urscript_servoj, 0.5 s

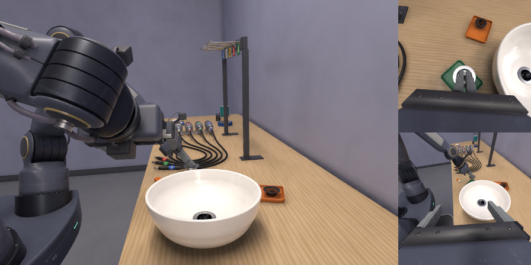R joints 17 10 -1 93 39 86 72, 426 -202 295, 8 86 -51, 100 -10 -1, 110. L joints -44 31 -49 116 37 7 142, 531 195 107, 60 -3 -80, -5 -100 0, 4. Torso joints 449. Camera 497 -664 416, 8 97 -23, 99 -9 -5
servoj([0.2916, 0.1752, -0.0123, 1.6224, 0.6775, 1.5061, 1.2488]) # right
rq_move(0) # right
servoj([-0.7678, 0.5341, -0.8561, 2.0207, 0.6423, 0.1231, 2.4788]) # left
rq_move(245) # left
set_torso([0.449])

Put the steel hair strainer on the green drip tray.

servoj([0.2915, 0.1744, -0.0123, 1.6232, 0.6771, 1.5064, 1.2487]) # right
servoj([-0.5059, 0.5680, -0.5785, 2.0600, 0.6793, -0.0695, 2.4325]) # left
rq_move(255) # left
